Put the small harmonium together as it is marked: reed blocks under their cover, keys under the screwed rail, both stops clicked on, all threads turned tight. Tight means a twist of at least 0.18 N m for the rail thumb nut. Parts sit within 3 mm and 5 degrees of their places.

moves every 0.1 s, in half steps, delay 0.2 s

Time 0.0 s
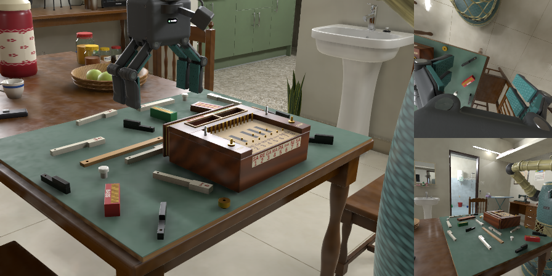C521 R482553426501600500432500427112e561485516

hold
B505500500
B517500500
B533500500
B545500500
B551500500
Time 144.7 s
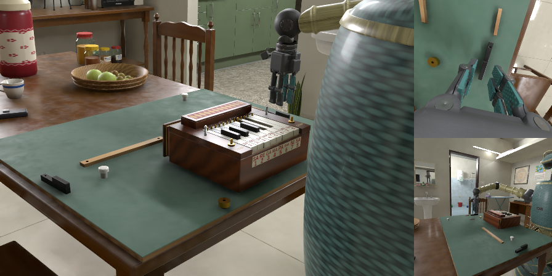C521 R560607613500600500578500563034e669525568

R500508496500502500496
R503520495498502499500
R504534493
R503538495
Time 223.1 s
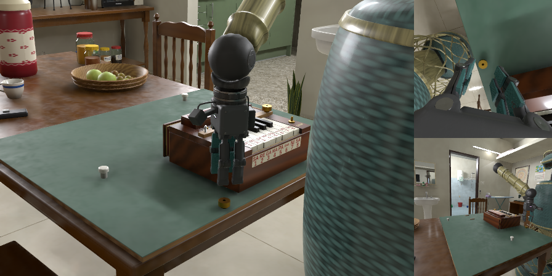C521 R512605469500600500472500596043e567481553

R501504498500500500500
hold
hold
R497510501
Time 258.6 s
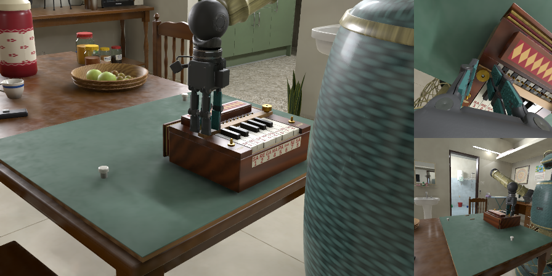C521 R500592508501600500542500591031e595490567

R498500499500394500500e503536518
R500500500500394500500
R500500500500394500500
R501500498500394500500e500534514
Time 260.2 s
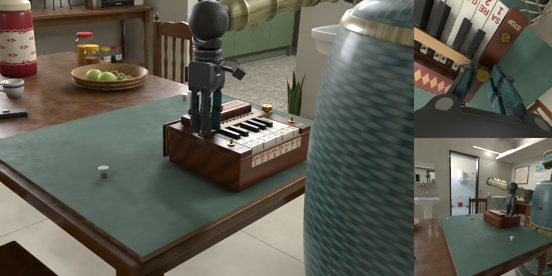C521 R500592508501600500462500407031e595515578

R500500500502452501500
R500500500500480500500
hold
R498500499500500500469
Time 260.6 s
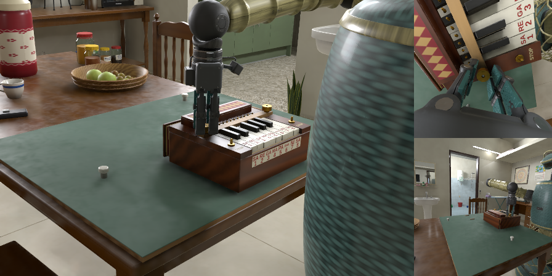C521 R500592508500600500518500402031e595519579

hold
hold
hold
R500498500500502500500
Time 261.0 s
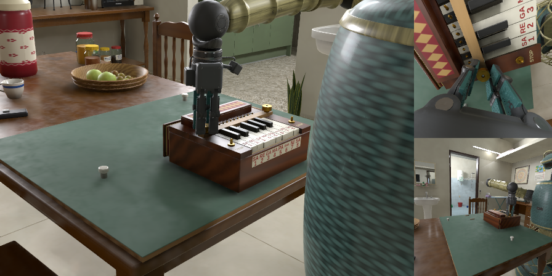C521 R500592508500600500520500402021e595519579

R500498500500520500500
R500498500500546500500
R500498500500572500500e500488496
R500498500500590500500
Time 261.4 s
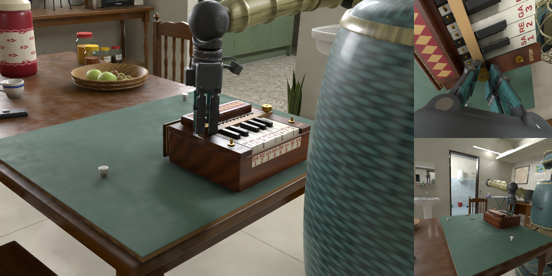C521 R500593508500600500514500401020e595519579

R500498500500598500500
R500498500500604500500e500478493
R500498500500604500500
R500498500500604500500
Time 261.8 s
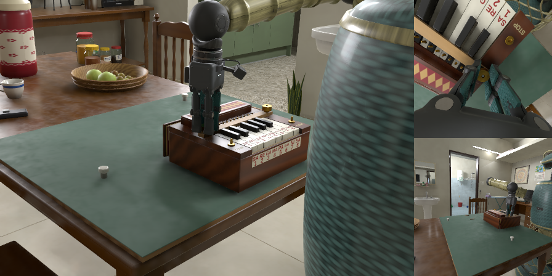C521 R500593508500600500454500411020e596515578

R500498500500604500500e499476490
R500498500500604500500
R500498500500602500500
R498498499500602500500e499474490
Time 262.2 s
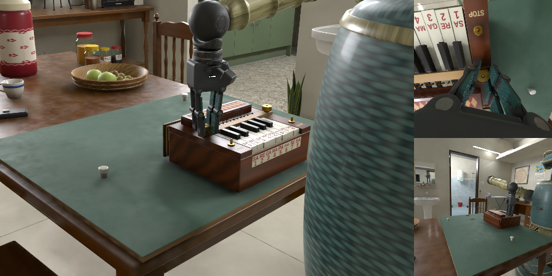C521 R501593508500600500405500469020e596510576

R498498499500604500500
R500498500500606500500
R500498500500608500500e500472488
R500498500500606500500
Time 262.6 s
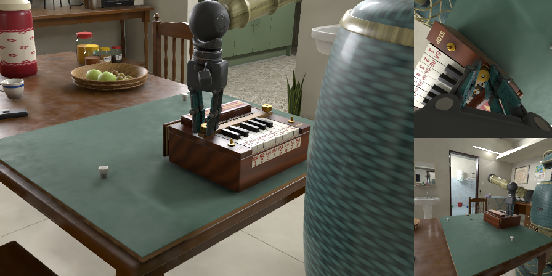C521 R501593508500600500410500543020e595504574

R500498500500608500500
R500498500500608500500
R500498500500602500500e498470484
R499498502500586500500
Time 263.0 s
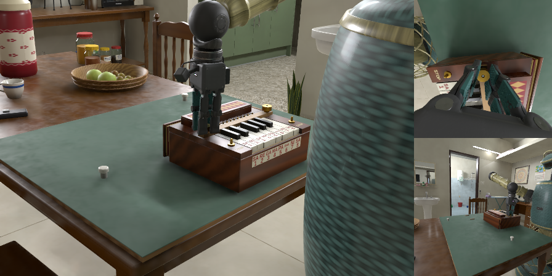C521 R501593508500600500459500591020e595498571

R499498502500570500500
R499498502500558500500
R499498502500550500500
R499498502500546500500
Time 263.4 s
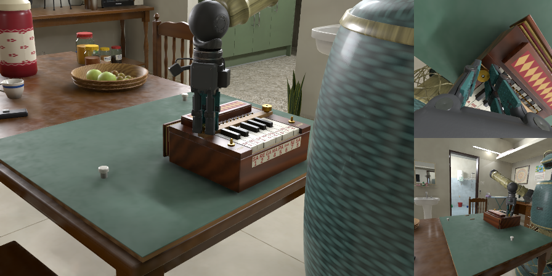C521 R501593508500600500527500596020e595492568

R499498502500546500500e498488492
R499498502500546500500
R499498502500546500500
R499498502500546500500
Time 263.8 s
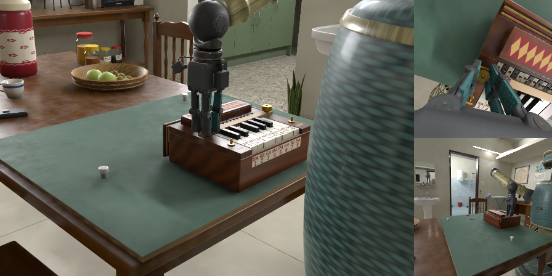C521 R501593507500600500564500577020e594488566

R499498502500542500500
R500500500500494500500
hold
hold
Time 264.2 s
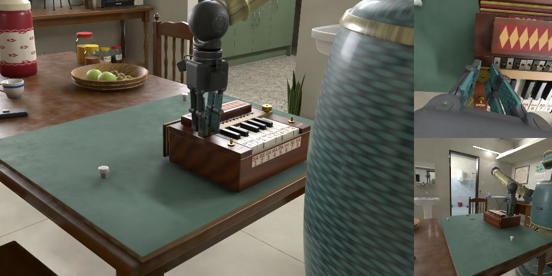C521 R501593507501600499583500555020e594485563

hold
hold
R500500500500508500500
R500500500500516500500
R500500500500522500500
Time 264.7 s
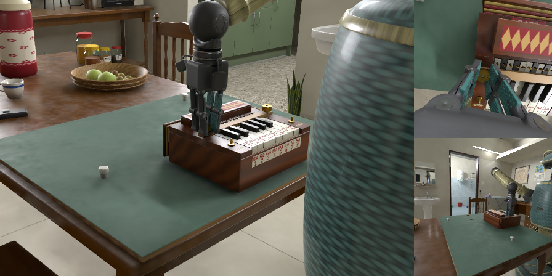C521 R501593507501600499580500560020e594485564

R500500500500522500500
R500500500500516500500
hold
hold
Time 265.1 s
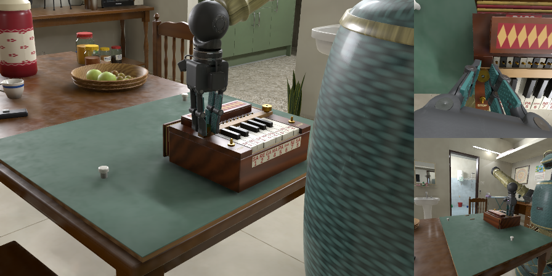C521 R501593507500600499587500550020e594484563

R500500500500502500511
hold
hold
hold
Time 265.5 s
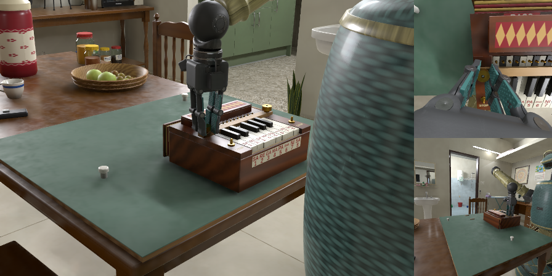C521 R501593507500600499588500548025e594484563

hold
hold
R500486500
R497472498
R484458495
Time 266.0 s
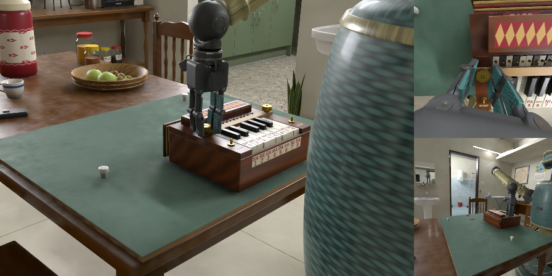C521 R501593508500600499588500547031e594484563

R466454494500500500511
R433478490
R404510483e404508483
R387534480e384520480
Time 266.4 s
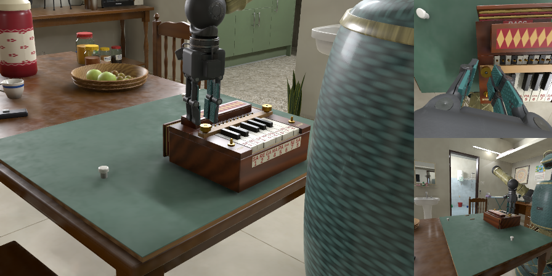C521 R497585507500600499588500547032e594481561

R385540483e385524476
R389538481e391526473
R389538481501500503500e394532472
R390542482e400538471
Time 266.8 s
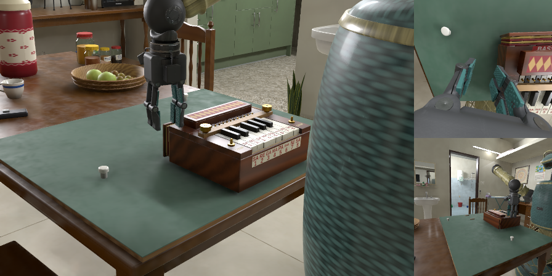C521 R475590504501600499588499547042e571484556

R397546484
R418550488
R440550490
R469542497
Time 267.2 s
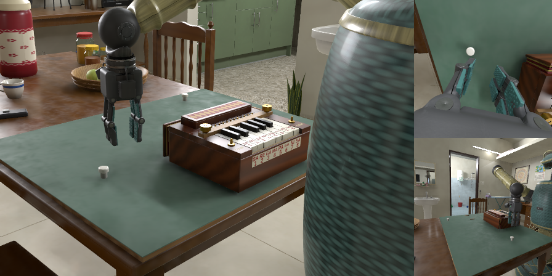C521 R452598500501600499588499547042e549491550

R489530498501500503500
R498514499
R500504500
hold
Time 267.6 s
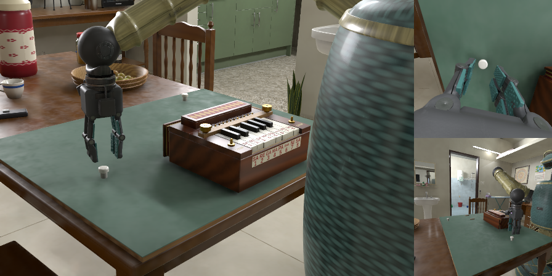C521 R444607499501600499588500547042e540497547

R500500500
R500502500
R496510502
R494520506
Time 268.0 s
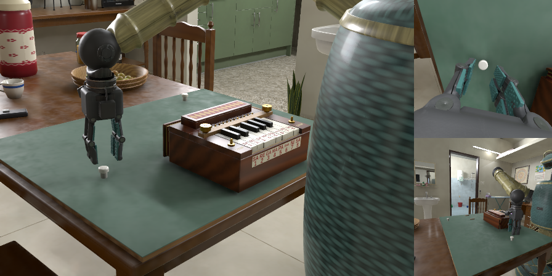C521 R444608498500600499588500547042e540498547

R494534506501500498500
R495544504
R499536502
R501520503
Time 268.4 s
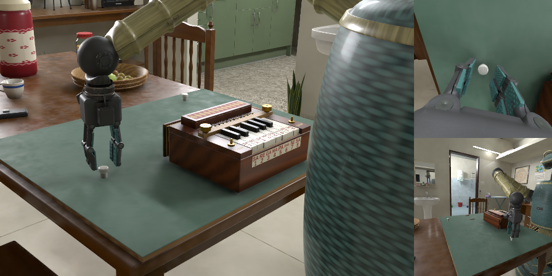C521 R442613499501600500588500547042e538500547

hold
hold
R498500499500500500472
hold
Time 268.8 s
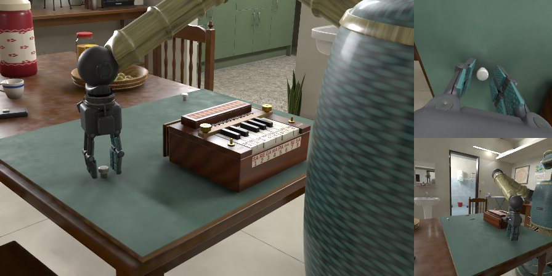C521 R443617500501600500588499547042e537503547

hold
hold
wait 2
R501486498
R503470499
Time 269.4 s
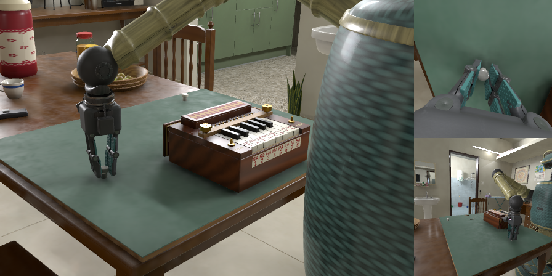C521 R442617500501600500588499547020e537503547

R507446500
R520428499
R551420495
R581426492
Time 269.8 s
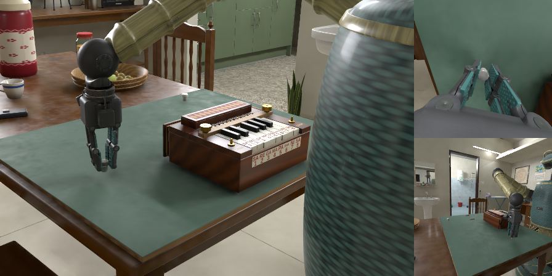C521 R443611500501600500588500547020e539499547

R604442493
R615458491
R621466490
R621468490
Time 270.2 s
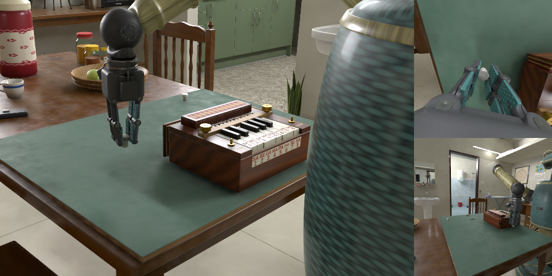C521 R455597499500600500588500547020e554488550

R622468491e602474523
R621468492e605478522
R620468491e607480519
R616472489
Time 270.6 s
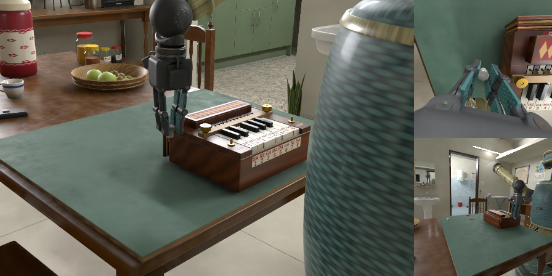C521 R484589496500600500588500547020e576479555

R604486490
R583500494
R550514496
R521522497
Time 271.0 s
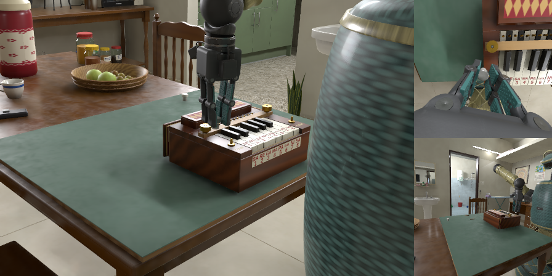C521 R508583495499600500588500547020e598476558

hold
R500506500
hold
hold
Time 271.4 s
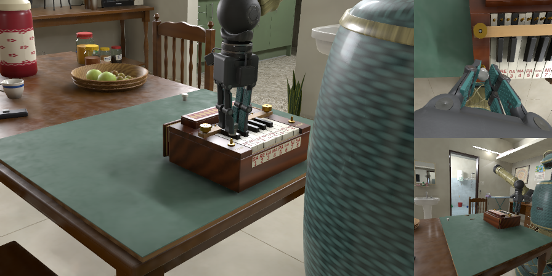C521 R515586494501600500588499547020e602477559

hold
R498504496
R498506496
R497506498
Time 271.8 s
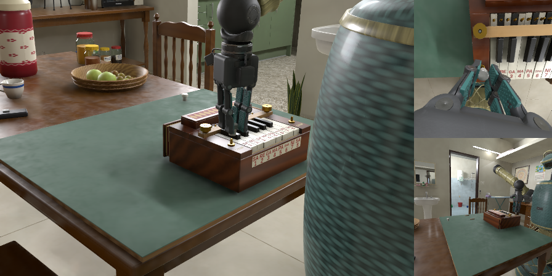C521 R515586494501600500588499547020e602477559

R498504499
R501504498
R501506498
R498508499
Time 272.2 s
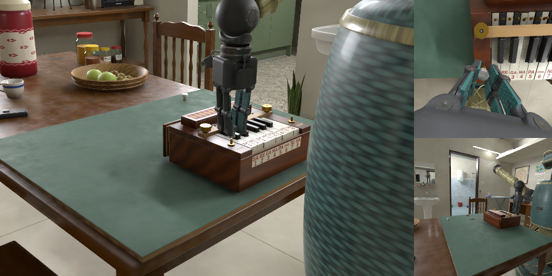C521 R515587494501600500588499547020e600477559

R498508499
R500508500
R500508500
R500508500
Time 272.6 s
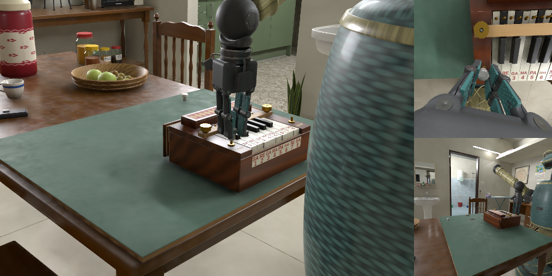C521 R515589494501600500588499547020e599477559

R500508500
hold
R500502500
hold
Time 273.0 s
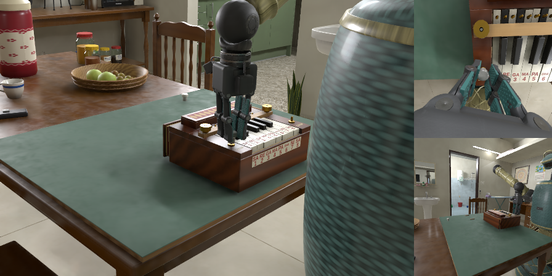C521 R515591494501600500588500547020e599478560

hold
R500506500500500500490
R500510500
R500514500
R500518500
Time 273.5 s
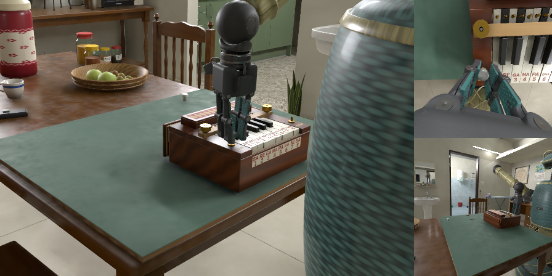C521 R515591494501600500588500547020e598478560

R500520500
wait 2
R500512500
R500508500
R500502500e501508506
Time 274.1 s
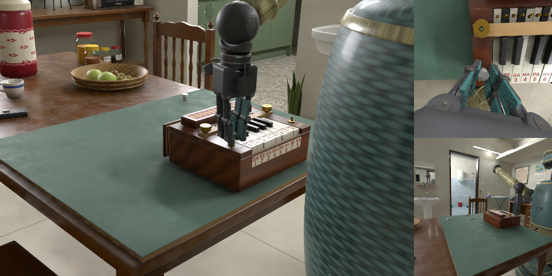C521 R515591494500600500588500547020e598478560

R500498500e504506505
hold
hold
R500498500500500500511
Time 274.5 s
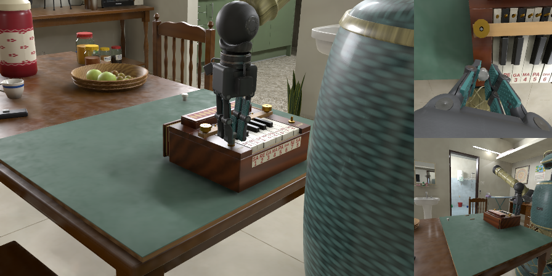C521 R515591494500600500588500547020e599479560

hold
hold
hold
hold
hold
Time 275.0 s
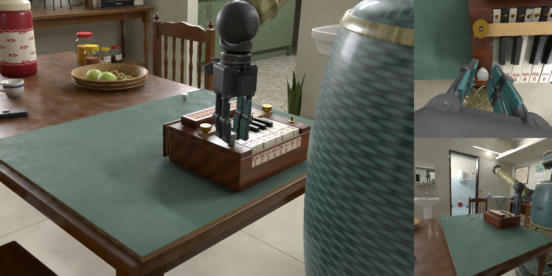C521 R515591494500600500588500547031e599479560

R500486500
R499468502
R496446514500504500500
R493434533500508500511
R485452571500512500500
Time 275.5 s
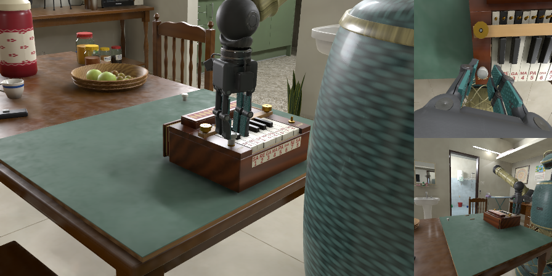C521 R515588494500600500588500547031e601478560

R477484606500516500500
R472508625500522500500e537538528
R473518628500528500500e526538526
R474522626503532499500e518532521
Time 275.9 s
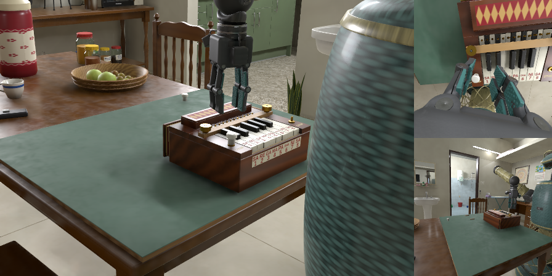C521 R512578508500600499592500540042e611479561

R474522626503532499500
R472522629502532501500
R472522629502532501500
R473522628503534499500
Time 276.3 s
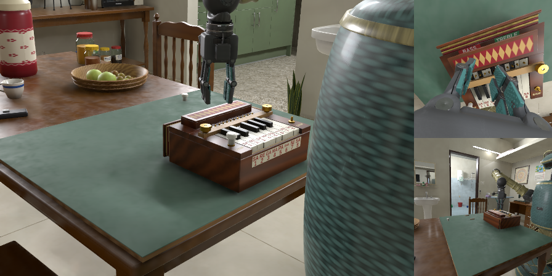C521 R506582535501600499598500519042e616486566

R472522625503532499500
R472520625503532502500
R473522628503532502500
R473522628503534499500e469528516
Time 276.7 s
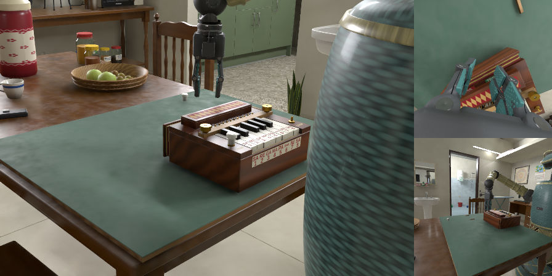C521 R500587562501600498600499495042e614491569

R472522625503534499500
R472522625502532501500
R471522626503532502500
R470522628504532500500
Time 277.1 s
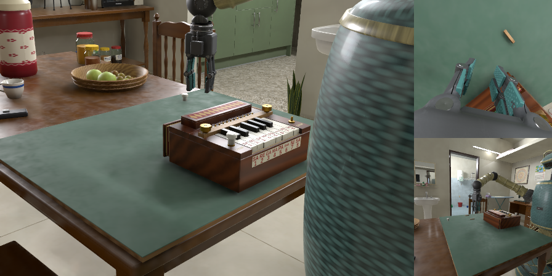C521 R496591586501600498596499474042e608497572

R469522625503532499500
R469520625502534501500
R472520625503532502500
R471522626504528500500
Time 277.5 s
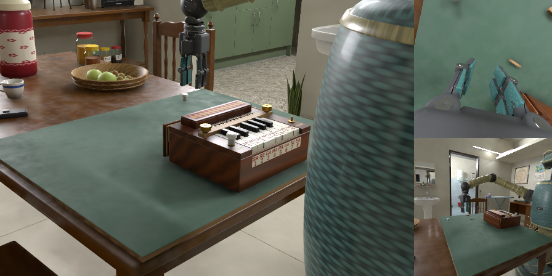C521 R489596617500600499586499449042e596504574

R471524619504524500500
R474528604504520500500
R481530585503514499500
R485528552503508499500
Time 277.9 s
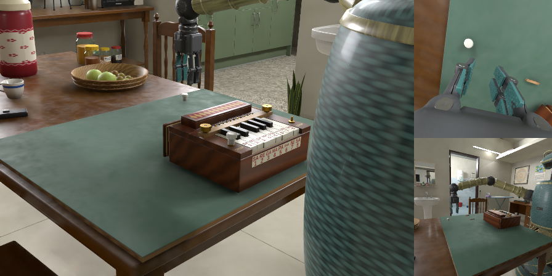C521 R484600643500600499573499432042e579517575

R491526525
R496514507
hold
R498500499502500501500
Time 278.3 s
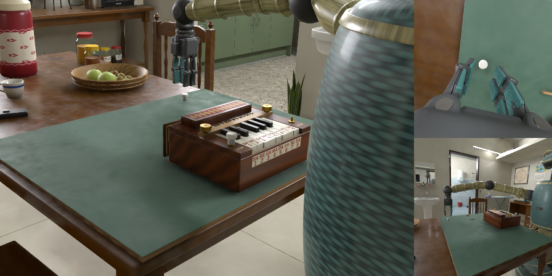C521 R481607656500600499568499427042e567529574

hold
hold
R501506498
R503514499
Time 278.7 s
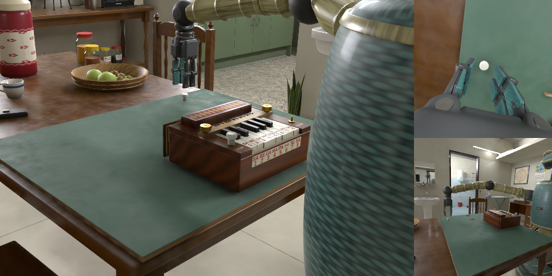C521 R481607656500600500568500427042e567529574

R503528502498500499500
R503538502
R502540501
R501532498
